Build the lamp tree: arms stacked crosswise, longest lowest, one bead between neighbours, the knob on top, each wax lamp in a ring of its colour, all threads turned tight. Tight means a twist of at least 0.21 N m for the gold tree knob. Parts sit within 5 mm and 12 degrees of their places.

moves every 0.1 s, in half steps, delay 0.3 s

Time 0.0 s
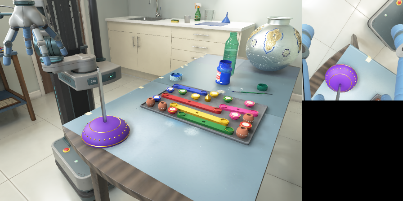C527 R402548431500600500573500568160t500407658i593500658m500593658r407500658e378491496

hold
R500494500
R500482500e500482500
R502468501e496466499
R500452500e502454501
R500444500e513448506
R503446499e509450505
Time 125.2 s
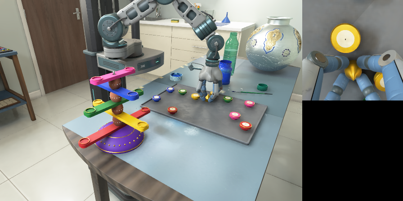C527 R569611477500600500596500527025t500479657i523500657m500523657r479500657e516498485

Rt500508496i487500494m500487494
hold
R500480500500498500500r514500493
R497446497t500509496i486500494m500486493e475476503
R482416486500492500500e454460501
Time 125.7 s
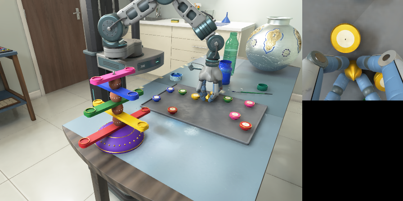C527 R569611477500600500596500527025t500479657i522500657m500523657r479500657e516498485

R455400467500484500500i485500493m500485493r516500492e431446495
R434400451502474501500t500511495i483500492m500483492r517500491
R420408441502468501500
R414418435499466502500
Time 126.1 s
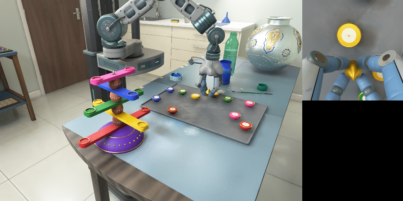C527 R567601475500600500595500530024t500479657i522500657m500523657r479500657e510493485

R409424432499464502500
R405430431499464502500
R404434428500464500500
R402436427502464501500
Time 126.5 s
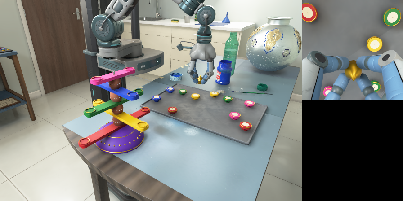C527 R552582464501600500587499549024t500479657i522500657m500522657r479500657e492481484

R400438427501462503500
R400442427499462502500e439490501
R401446425499462502500e443498502
R399448426499462502500
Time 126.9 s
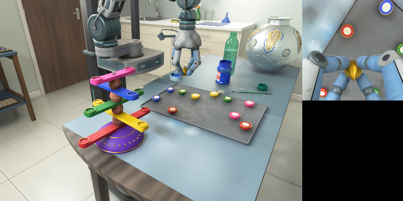C527 R532567449501600501571499570024t500479657i522500657m500522657r479500657e474474483

R399450424500462500500
R399454424500462500500
R397458425499462502500
R397462425499462502500
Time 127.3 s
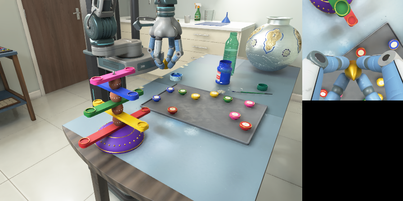C527 R510555433500600501549499587024t500479657i522500657m500522657r479500657e462472483

R396468423499462502500
R406482429500466500500
R425498445498472499500
R454508466497482501500
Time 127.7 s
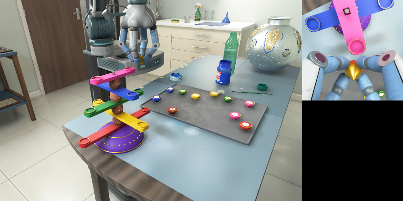C527 R488546417500600501523499597024t500479657i522500657m500522657r479500657e455472480

R482506486
hold
hold
hold
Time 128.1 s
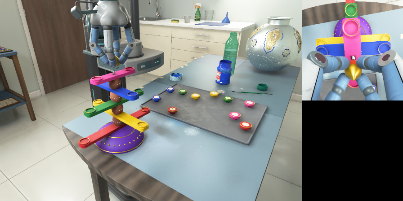C527 R472544405500600501503499600024t500479657i522500657m500522657r479500657e451475474

R500510500500490500500m501483492
R502518501500480500500m501483492
R502520501500484500500t500510496m501483492
R500518500500492500500m501483492r516500492
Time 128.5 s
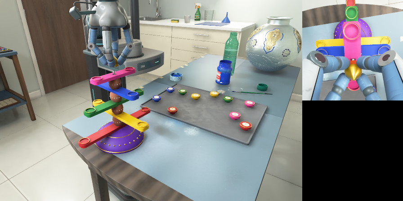C527 R472545405500600500502500600024t500479657i522500657m500522657r479500657e451475474

R500518500m501483492
R500516500t500510495m501483491e496510498
Rm501483491
Rm501483491
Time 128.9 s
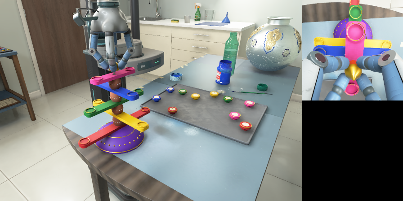C527 R472549405500600500492500600024t500479657i522500657m500522657r479500657e451475473

Rm501483492
R500500500m501483492
Rm501483492
R500500500500526500500t500515492i475500486m501475486r525500486
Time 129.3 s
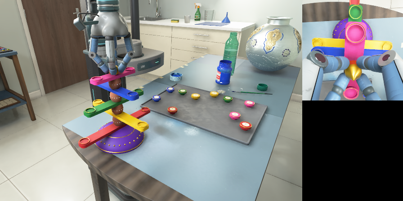C527 R472551405500600500491499600024t500479657i522500657m500522657r479500657e451477473

R500500500500570500500t500519490i470500482m501470482r529500482
R500500500500602500500m501470482r530500482
R500500500500612500500i470500482m501470482
R500500500500614500500m501470482
R500500500500614500500m501470482
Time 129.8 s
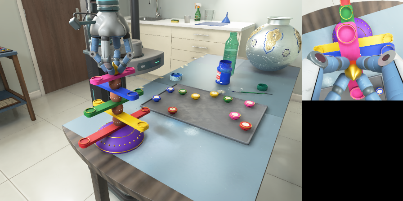C527 R472551405500600501524500597023t500480656i522500656m500522656r480500657e451476473

R500500500500614500500m502470482e498500499
R500500500500614500500m502470482
R500500500500614500500m502470482
R500500500502616501500m502470482
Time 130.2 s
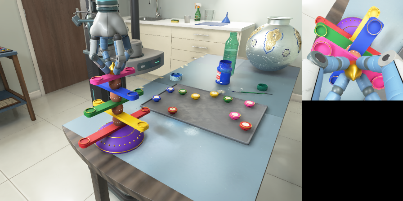C527 R471551405500600501588500548023t500480656i522500656m500522656r480500657e451475473

R500500500502616501500m502470482
R500500500500614500500m502470482
R499500502499614502500m502470482e501500503
R500500500500614500500m502470482
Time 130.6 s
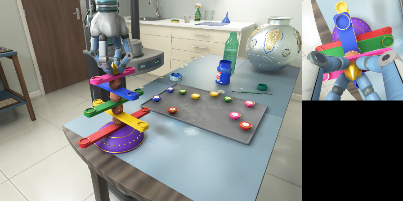C527 R471551405500600501594500467023t500480656i522500656m500522656r480500657e451474473

R500500500500614500500m502470482
R500500500502614501500m502470482
R500498500502614501500m502470482
R502498501500614500500m502470482
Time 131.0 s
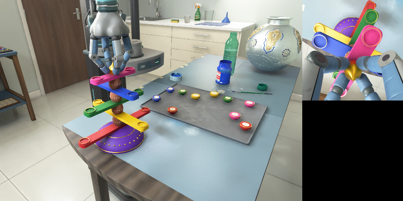C527 R471551405501600500539500408023t500480656i522500656m500522656r480500657e452474474

R502500501500614500500m502471482e501498503
R502500501500614500500m502470482
R500498500500614500500m502470482
R500498500500614500500m502470482
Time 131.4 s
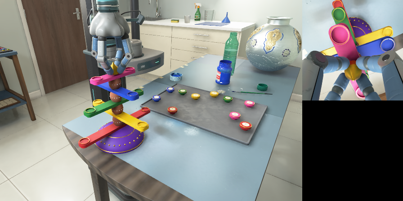C527 R471551406500600500458500409023t500480656i522500656m500522656r480500657e453472474

R500498500500614500500m502470482
R500498500500616500500m502470482e505498498
R500498500500616500500m502470482
R500498500500614500500m502470482
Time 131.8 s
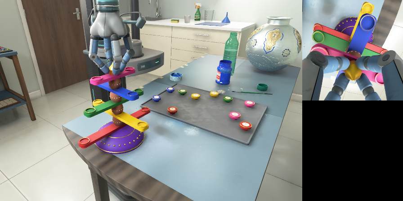C527 R472551406500600500405500470023t500480656i522500656m500522656r480500657e455472474

R500498500500614500500m502470482
R500498500500614500500m502470482e507498499
R500498500500590500500m502470482
R500498500500544500500m502470481
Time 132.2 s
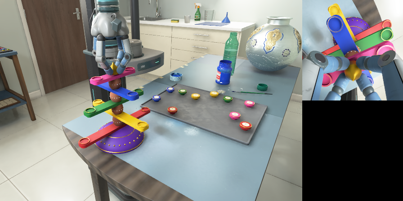C527 R472551405500600500414500551023t500480656i522500656m500522656r480500657e456471474

R500498500500512500500m502470482
Rm502470481
Rm502470481
Rt500514493i477500487m502477487r523500487
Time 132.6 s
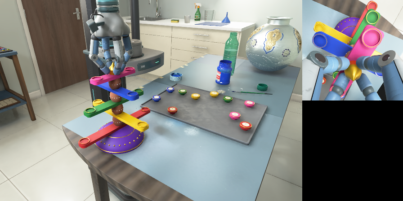C527 R472551405500600500450500587023t500480656i522500656m500522656r480500657e457470474

Rt500505498i492500496m501492496r508500496
Rt500499500i501500500m500501500r499500500
Rt500497500i503500500m500503500r497500500
R500500500t500497500
hold
R502500501500492500500i501500500
R500498500500454500500i499500500
R497498501500414500500
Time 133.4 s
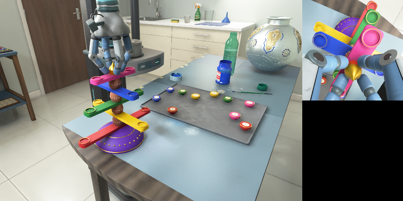C527 R472551405500600500450500587029t500477657i524500657m500525657r477500657e457470474

R497498501500394500500i499500500
R500500500500388500500m500499500
R500500500500388500500e487506499
R500500500500388500500
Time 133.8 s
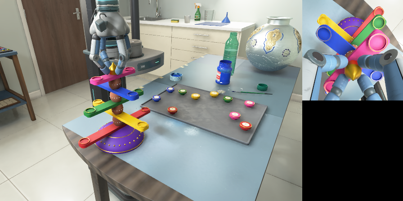C527 R472551405500600500425500567030t500476657i524500657m500525657r476500657e457471474

R497498501500388500500
R502500501500386500500
R500500500501388498500
R500500500501388498500
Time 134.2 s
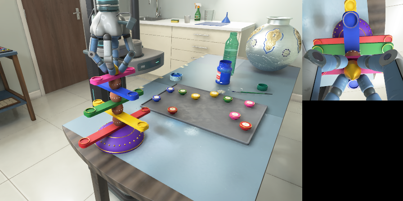C527 R471551405500600500400500491030t500476657i524500657m500525657r476500657e455471474

R500500500500388500500
R500500500500388500500e490506498
R500500500500388500500
R500500500500388500500
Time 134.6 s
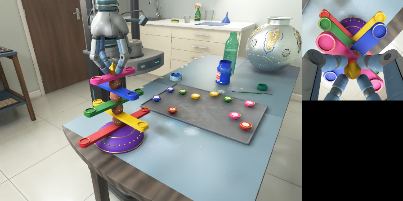C527 R471551405500600500439500421030t500475657i524500657m500524657r476500657e454472474

R502500501500388500500
R500500500500388500500
R498500499501388498500
R500500500500386500500e493510497
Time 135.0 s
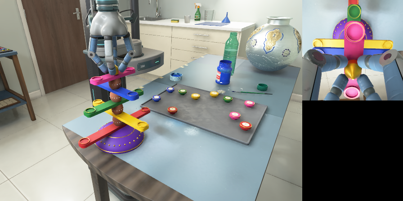C527 R471551405500600500506500400030t500475657i525500657m500524657r476500657e453473474

R502500501500386500500
R499500502500388500500
R501500498500388500500r499500500
R500500500500388500500
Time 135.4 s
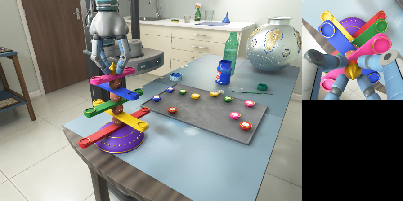C527 R472551405500600501583500445030t500475657i524500657m500524657r476500657e452474473

R500498500500388500500
R500500500500388500500
R500500500500388500500e496508500
R500500500500388500500
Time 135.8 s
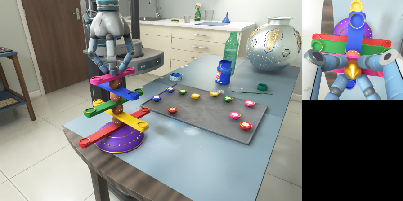C527 R472551405500600501599500514030t500475657i524500657m500524657r476500657e451475473

R499500502501388498500
R502500501501394498500
R500500500498434499500i501500500m500501500r499500500
R500500500498476499500t500499500
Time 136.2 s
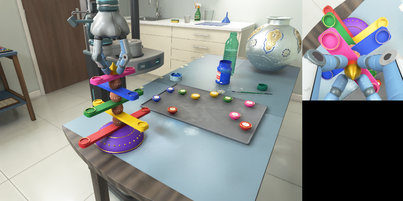C527 R471551405499600501549500587030t500475657i524500657m500525657r475500657e451476473

R500500500500496500500
Rt500498500i501500500m500501500r499500500
hold
Rt500503501i497500501m500497501r504500501
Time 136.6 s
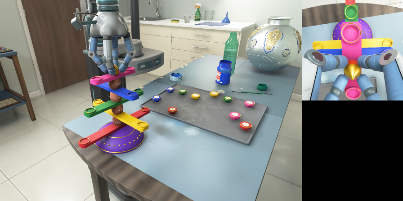C527 R471551405500600500501500600030t500475657i525500657m500525657r475500657e450476473

hold
Rt500504500i496500500r505500500
Rt500505500i495500500r506500500
Rt500504498i494500497m500494497r507500497
